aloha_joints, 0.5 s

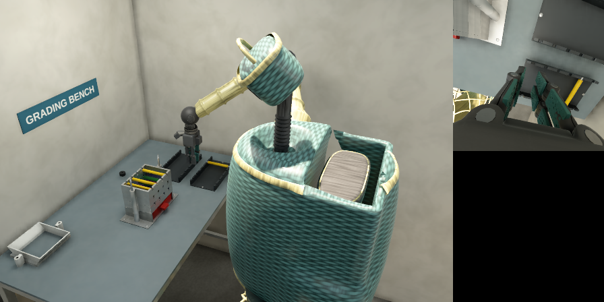R joints 139 62 20 114 102 60 32, 624 -460 150, 0 1 -100, 5 -100 -1, 23. Torso joints 702. Base. Camera -201 869 1084, 38 -78 -50, -90 -43 -1
[2.430, 1.085, 0.345, 1.988, 1.773, 1.046, 0.562, 0.21, 0.702, 0.000, 0.000, 0.000]

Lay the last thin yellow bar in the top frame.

[2.510, 1.261, 0.212, 1.895, 1.688, 1.082, 0.372, 0.21, 0.702, 0.000, 0.000, 0.000]
